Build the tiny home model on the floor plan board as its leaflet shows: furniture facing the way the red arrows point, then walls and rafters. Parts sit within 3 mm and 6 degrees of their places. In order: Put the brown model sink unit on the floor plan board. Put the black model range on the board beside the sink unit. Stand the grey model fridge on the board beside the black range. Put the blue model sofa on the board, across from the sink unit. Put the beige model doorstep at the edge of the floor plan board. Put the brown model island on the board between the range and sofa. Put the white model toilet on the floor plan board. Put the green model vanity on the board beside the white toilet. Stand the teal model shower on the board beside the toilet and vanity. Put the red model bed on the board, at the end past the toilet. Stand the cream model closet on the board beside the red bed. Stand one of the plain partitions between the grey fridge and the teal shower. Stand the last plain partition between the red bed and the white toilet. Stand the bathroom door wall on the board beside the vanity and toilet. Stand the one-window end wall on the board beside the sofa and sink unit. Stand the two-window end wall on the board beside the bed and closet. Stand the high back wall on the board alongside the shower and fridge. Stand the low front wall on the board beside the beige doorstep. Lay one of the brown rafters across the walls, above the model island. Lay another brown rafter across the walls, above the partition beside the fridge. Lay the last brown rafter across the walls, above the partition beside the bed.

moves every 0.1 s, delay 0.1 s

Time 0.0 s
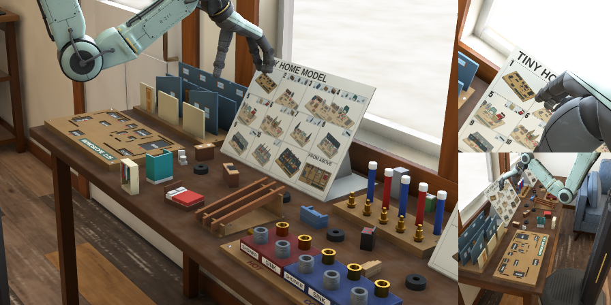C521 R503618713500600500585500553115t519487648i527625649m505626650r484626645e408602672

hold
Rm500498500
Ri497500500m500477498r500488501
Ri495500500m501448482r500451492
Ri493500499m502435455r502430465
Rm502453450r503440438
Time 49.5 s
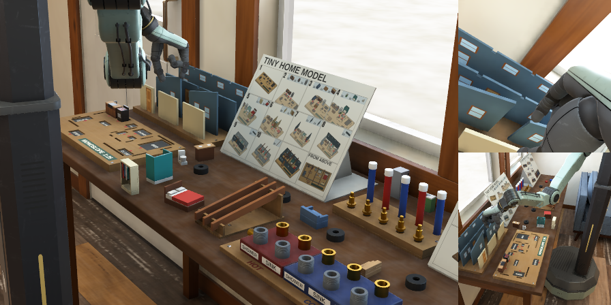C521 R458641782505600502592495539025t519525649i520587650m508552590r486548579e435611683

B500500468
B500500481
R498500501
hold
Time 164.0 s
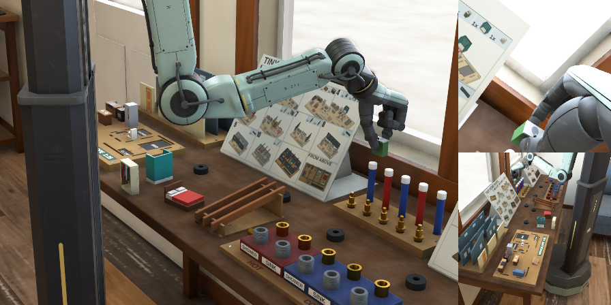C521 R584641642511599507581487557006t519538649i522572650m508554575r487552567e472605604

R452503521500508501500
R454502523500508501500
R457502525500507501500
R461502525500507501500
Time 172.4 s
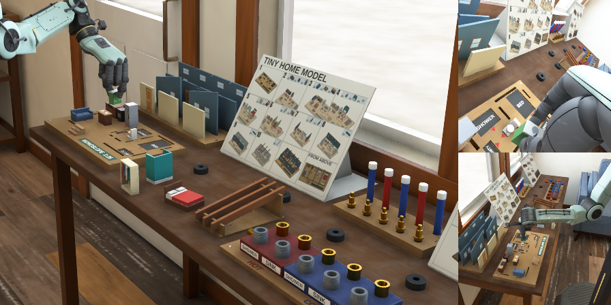C521 R415646754506600496578493438006t520539648i521573650m508554575r487552567e353596692

R503514502500508500500
R503518502500511500500
R504523503500512500500
R505525503501513500500
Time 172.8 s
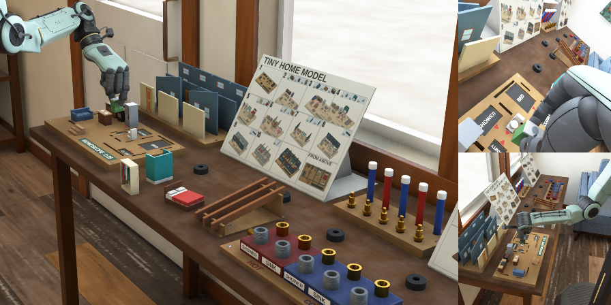C521 R416653754506600495569492428006t520539648i521573650m508554575r487552567e355593696

R505526503501513500500
R504524502500511500500
R503519502500507500500
R502513501501504500500
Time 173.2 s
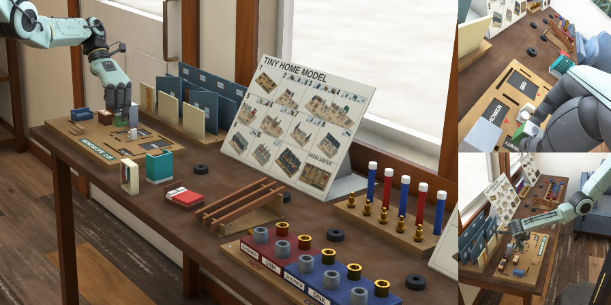C521 R418665755505600494555492417006t520539648i521573650m508554575r487552567e361586706

R500506500
hold
R500500500
hold
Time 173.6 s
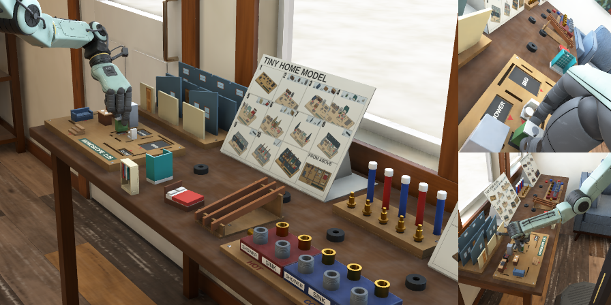C521 R419667756505600494553493415006t520539648i521573650m508554575r487552567e362584709

hold
R500501500503499500500
R499502498507498499500
R499502496508497498500
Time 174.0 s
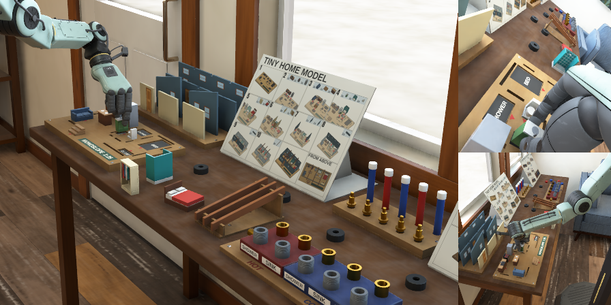C521 R419668756505600498554496416006t520539648i521573650m508554575r487552567e362585708

R500502497507497498500
R500503499505498499500
R500505499
R500503498
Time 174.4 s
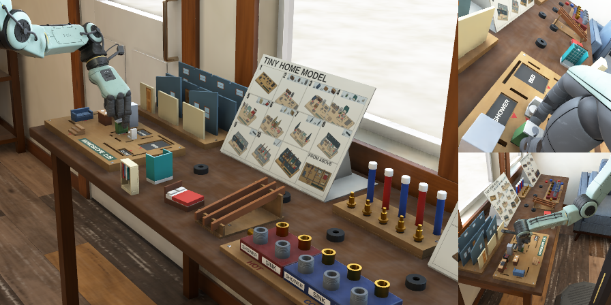C521 R419669755507600507557502418006t520539648i521573650m508554575r487552567e358591699

R499501495499500500500
R499501495498500500500
R500500499497500500500
R500502502493500501500
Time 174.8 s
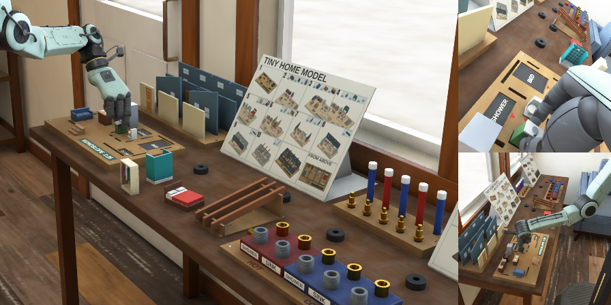C521 R418670754507600506557501418006t520539648i521573650m508554575r487552567e358592698

R500503505490500501500t500509498
R501503505491500501500
R501502503495500500500
R500501501
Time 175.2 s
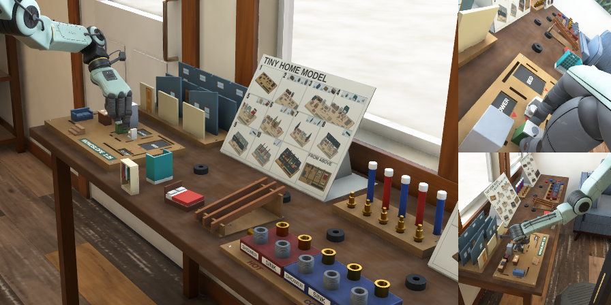C521 R419671756505600493557491418006t520538648i521573650m508554575r487552567e362584708

hold
R500501501
R500501501
hold
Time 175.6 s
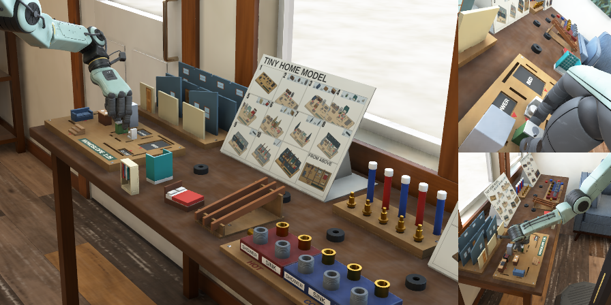C521 R419671756506600493557491418006t519539648i521573650m508554575r487552567e362583710

Rt501506499i501494499
Rt500501500i500499500
Rt500499500i500500499
Ri500500499
Rt500499500i500501500
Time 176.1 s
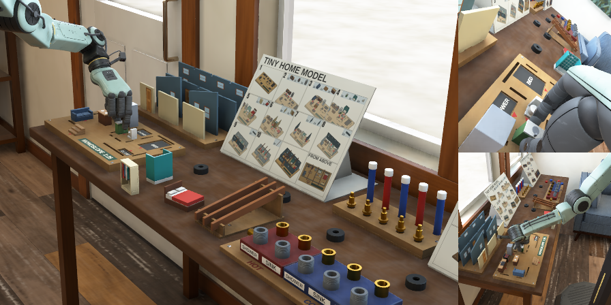C521 R419671756506600493557491418008t519537649i521574650m508554575r487552567e362583710

Rt500499500
Rt500496500i499504500
hold
Rm500500502r500499502
Ri500502500m500500505r500497507
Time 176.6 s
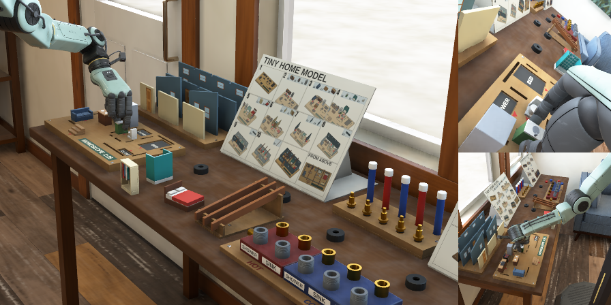C521 R419671756506600493557491418013t519534649i521577650m508554575r487552567e362583710

R500498500m500499510r500497508
R500494500i500501500m500499506r500498508
R500490500t501499500m500500503r500499506
R500485500t500499500m500500503
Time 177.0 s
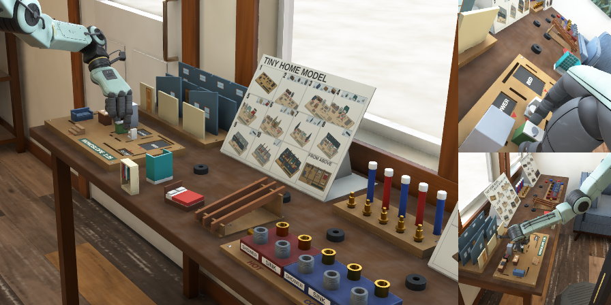C521 R419670756506600493557491418014t519533649i521580650m508552583r487549576e362583709

R500482499t500499500
R500485499
R500490500m500500503
hold
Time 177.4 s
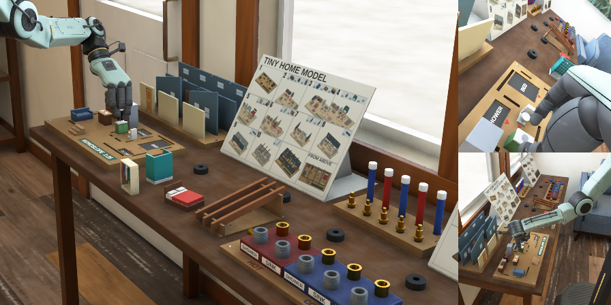C521 R419663756506600493557491418015t519532649i521580650m508552586r487548579e360586706

Rm500500503
hold
hold
R502497496500498501500t500497500i499503500
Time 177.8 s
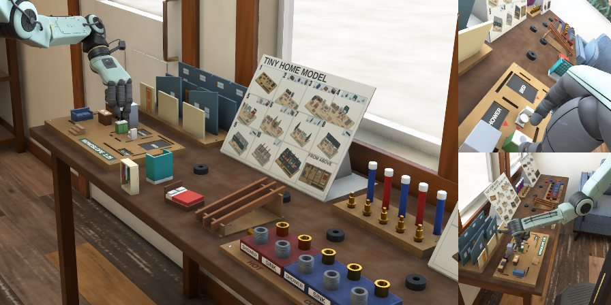C521 R419662756506600493557491418015t519532649i521580650m508552589r487548579e360586706

R504495491500495501500t500493500i499507500
R507495484500490500500t500490500i499510500
R510496479500486500500t500489500i499511500
R511497474501484500500t500489500i500511500
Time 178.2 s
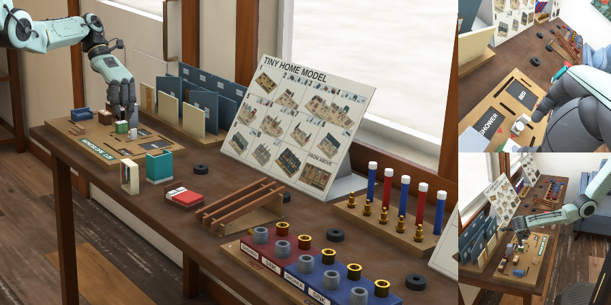C521 R421660751505600494566492425027t519524649i520588650m508552590r487548579e359591700

R512498472501483500500t500489500i500511500
R513498471500482500500t500492500
R513498472500482500500
R513499472501483500500
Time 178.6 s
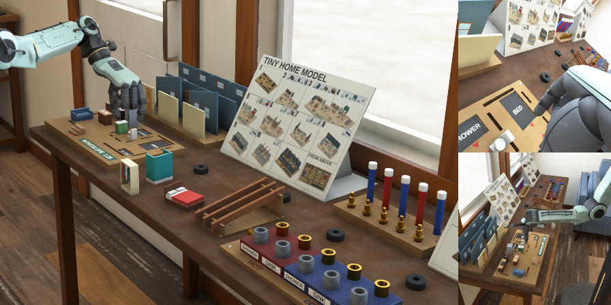C521 R426659739506600496584493446045t519512649i519600650m508552590r487548579e353600682

R513499472501483500500
R513498472500482500500
R513498472500482500500
R513499472500483500500
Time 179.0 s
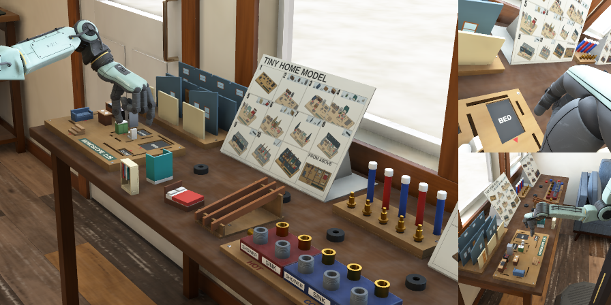C521 R431658728505600498594494467046t519512649i519601650m508552590r487548579e347604666

R512499472500483500500
R512498472501482500500
R513498472501482500500
R513499472500483500500
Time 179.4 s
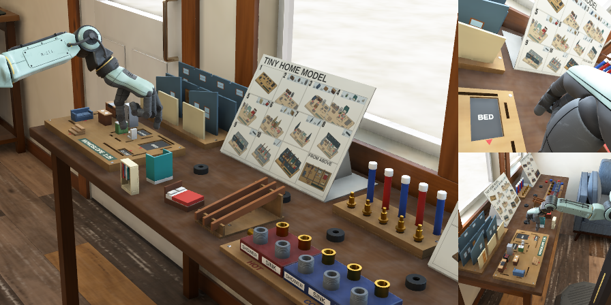C521 R438657714504600500600496498046t519512649i519601650m508552590r487548579e340606655

R513499472500483500500
R513498472500482500500
R513498472500482500500
R513498472499482500500
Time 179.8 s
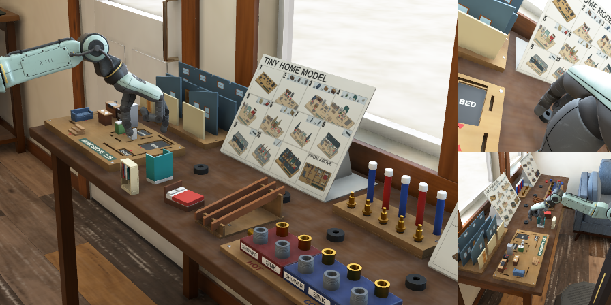C521 R444656702503600502597496525046t519512649i519601650m508552590r487548579e336606651

R513499472499483500500
R513499473499483500500
R513499474499483500500
R512501475499484501500
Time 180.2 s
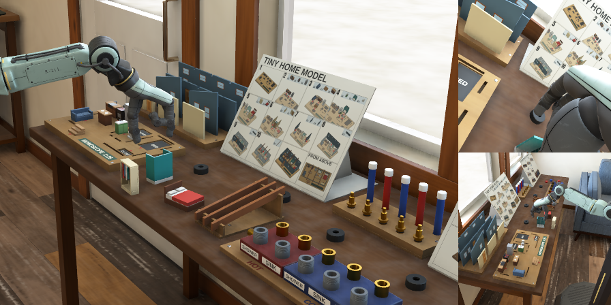C521 R449656689503600502586497550046t519512649i519601650m508552590r487548579e339606652

R510504478499486501500
R507506484500490500500
R505507490500494500500
R502505495
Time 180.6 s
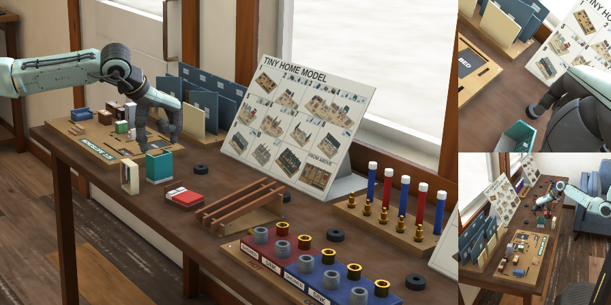C521 R453658681502600502576497565046t519512649i519601650m508552590r487548579e346605652

hold
R500500500500500500500
hold
hold
R500506500
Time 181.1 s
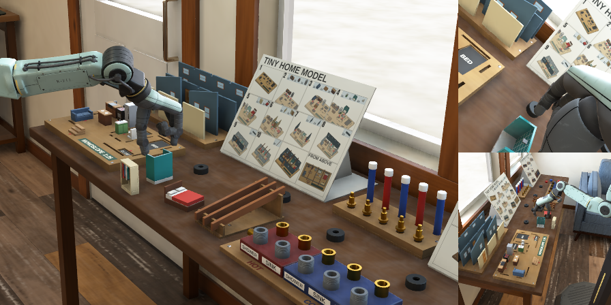C521 R453659680502600502575498567046t519512649i519601650m508552590r487548579e347605651

R500513501
R500516501
R500514500
R500508500
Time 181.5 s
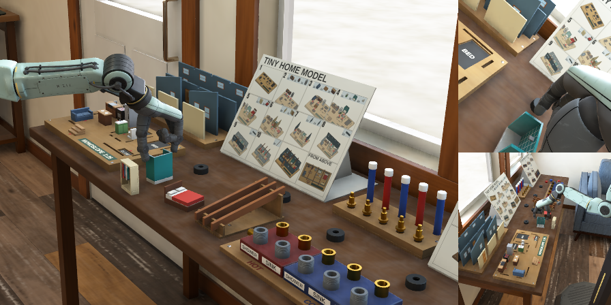C521 R453664680501600502575498567046t519512649i519601650m508552590r487548579e347605652

hold
hold
Rt500504500i500498500
Rt500507500i500494500
hold
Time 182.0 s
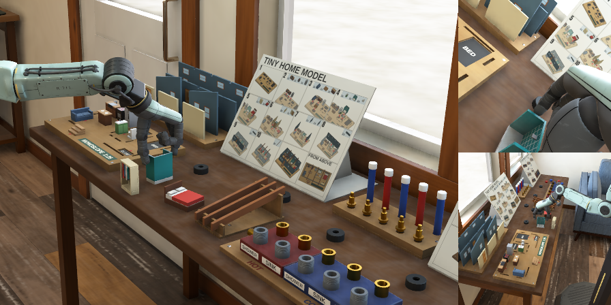C521 R453665680502600502575498566044t519513649i519600650m508552590r487548579e347605652

Rt500505500i500495500
Rt500504500i500495500
Ri500495500
Rt501500500i500499500
Rt501504500i501496500m500500499r500500499
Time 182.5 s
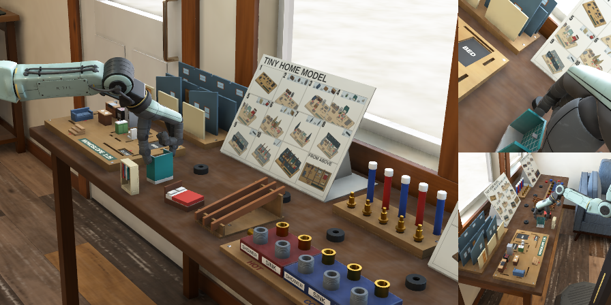C521 R453665680502600502575498566035t519519649i519593650m508552590r487548579e347605652

Rt501508499i501493499m500500496r500500497
Rt500510499i501491499r500500496
R500499500m500500496
R500493500t500511499i501490499m500500496r500500497
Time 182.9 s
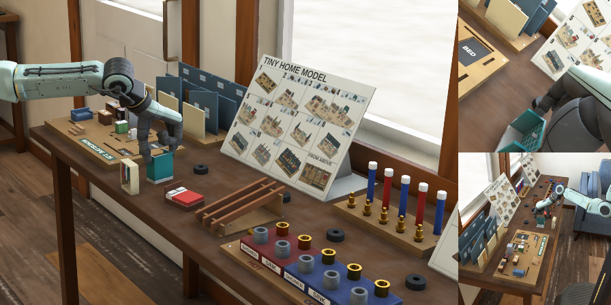C521 R453665680502600502575498566034t519520649i520592650m508552586r487548576e347605652

R500487500m500500496r500500497
R500484500m500500496r500500497
R500485500m500500496r500501497
R500491500m500500496r500501497
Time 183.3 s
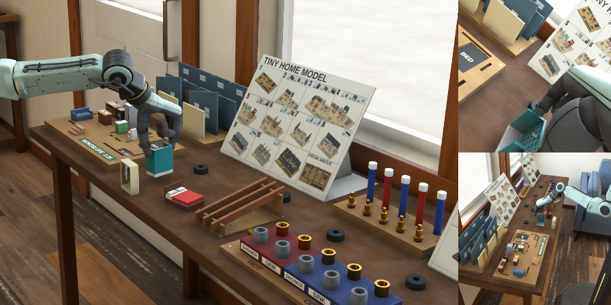C521 R453660680502600502575497566033t519520649i520592650m508552581r487548572e347605652

hold
Rm500501497r500501497
hold
R500500501
R500499505500497500500t501510499m500501499r500502499
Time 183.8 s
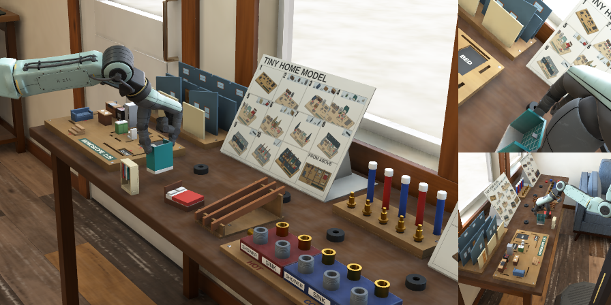C521 R453659680502600502575498566034t519520649i520592650m508553576r487550568e347605652

R501499511499494500500
R502498520500490500500
R501498528500486501500
R501498532500484500500
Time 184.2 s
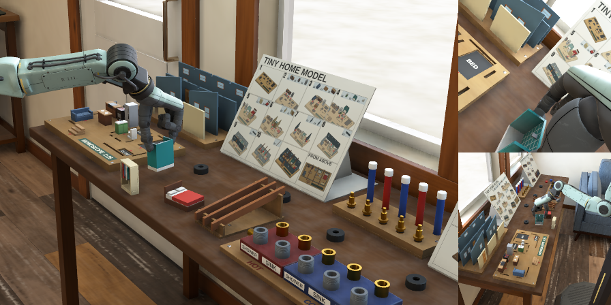C521 R454658686502600502568498573034t519520649i520592650m508554575r487552567e350605652

R500497535500482500500
R499497535501482500500
R498497535501482501500
R497497535500482501500
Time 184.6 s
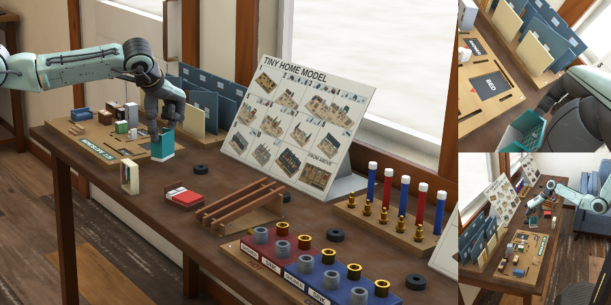C521 R454657701501600501547498588034t519520649i520592650m508554575r487552567e359603655

R496497535501482500500
R494498534501482500500
R493498533501482500500
R492498533501482500500
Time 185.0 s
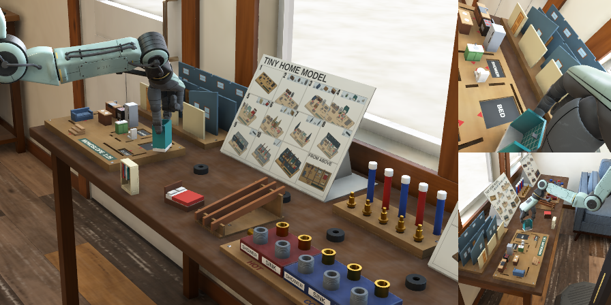C521 R452656716500600502520498598034t519520649i520592650m508554575r487552567e368600660

R491498533500482501500
R490498533500482501500
R489498533501482500500
R487498532501482500500
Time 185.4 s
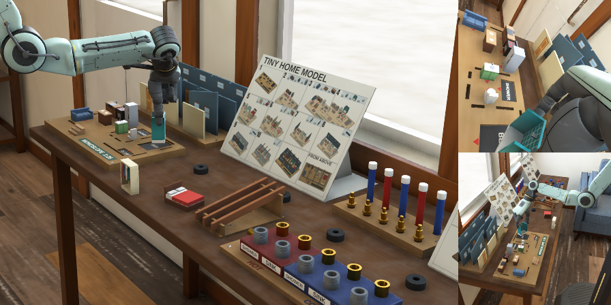C521 R448655731499600501492499600034t519520649i520592650m508554575r487552567e377596668

R485498531500482500500
R483499531500482500500
R482499530500482501500
R482501528501484501500
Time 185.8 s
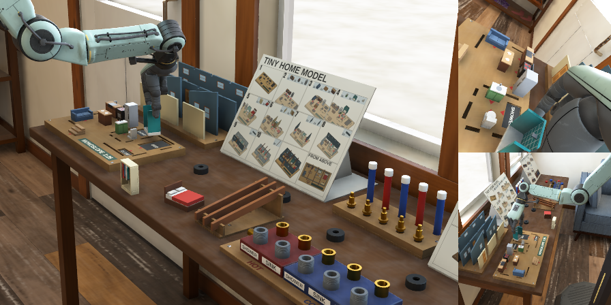C521 R442655745499600501464499593034t519520649i520592650m508554575r487552567e383591677

R484503525501486500500
R488507517500490500500
R493508510500494500500
R496506505
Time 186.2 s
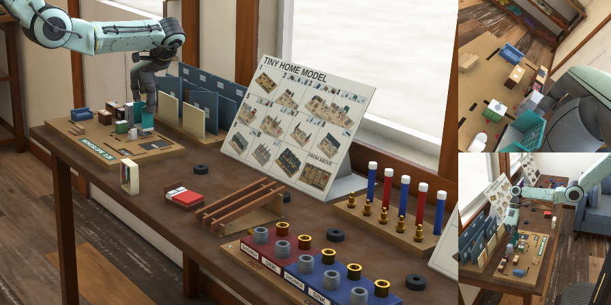C521 R435657756499600501445499584034t519520649i520592650m508554575r487552567e387585685

R500501501501499500500
R500500499
hold
R500500500
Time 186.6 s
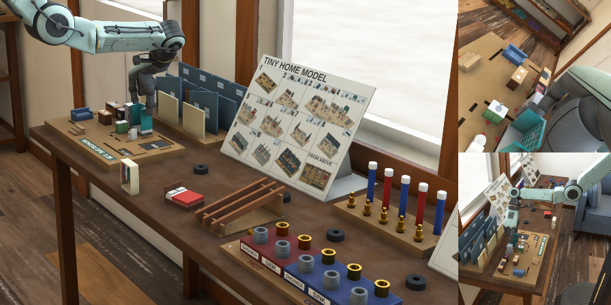C521 R434658757499600501443498582034t519520649i520592650m508554575r487552567e388584687

hold
R500500499502500499500
R498502496507500497500
R497503495508500497500
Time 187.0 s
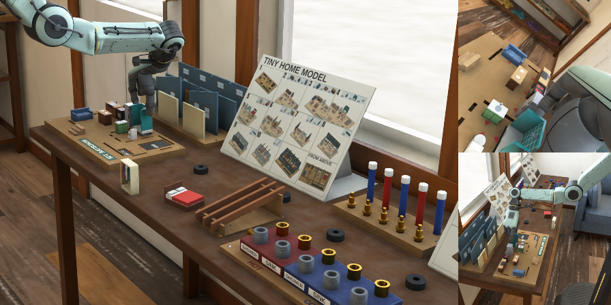C521 R434659758500600504443497582034t519520649i520592650m508554575r487552567e387585686

R498504497
R500504499
R499503497
R499500496
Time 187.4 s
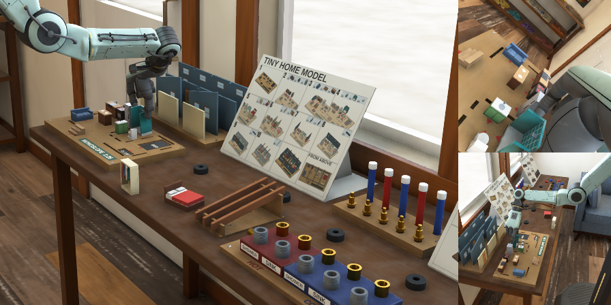C521 R434660756502600510443493582034t519520649i520592650m508554575r487552567e384588683

R500500497499500501500
R501501501496500502500
R503503505493500503500
R503503507493500502500
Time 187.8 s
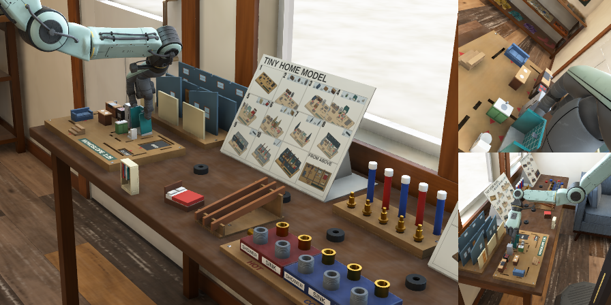C521 R433660756500600506443495582034t519520649i520593650m508554575r487552567e385587683

R502503505
R500501502
hold
hold
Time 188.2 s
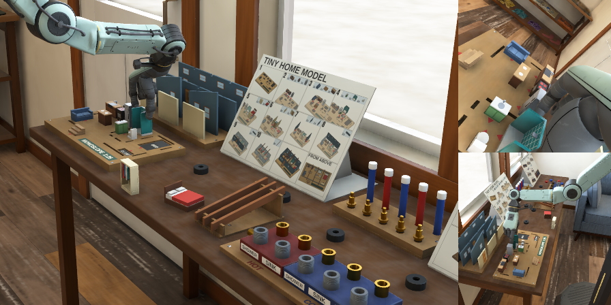C521 R434661757498600501443498582034t519520649i520592650m508554575r487552567e389583687

hold
hold
Rt500505500i500495500
Rt499500500i500500501
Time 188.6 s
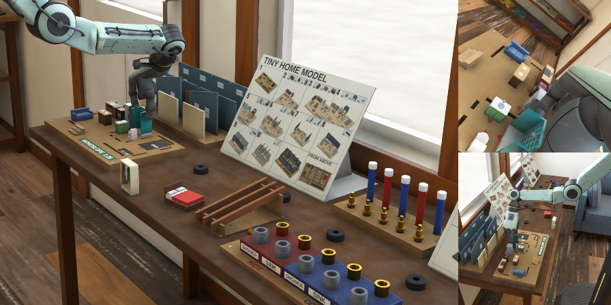C521 R434661758498600501443498582034t519520649i520592650m508554575r487552567e388583687

Rt500499500i500501500
hold
Rt500499500i500501499
Rt500499500
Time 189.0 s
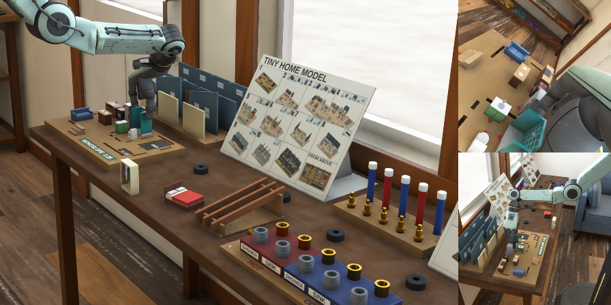C521 R434661758498600501443498582037t519519649i519594650m508554575r487552567e388583687

R500500500t500495500i500505500m500500501r500500501
Rm500499506r500498505
Ri500503500m500499507r500497508
Rm500500507r500497508
R500496500i500499500m500500507r500499506
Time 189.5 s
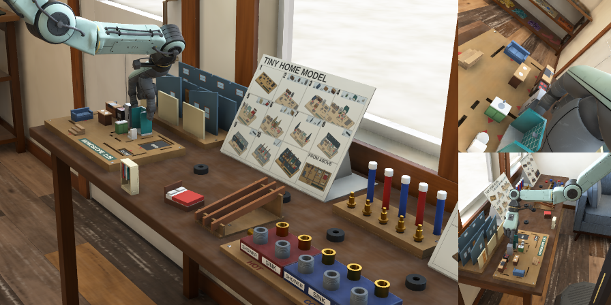C521 R434661758498600501443498582043t519514649i519599650m508553580r487550572e388583687

R500490500m500499506r500500504
R500486500m500499505r500500503
R500484500
R500488499t500501500
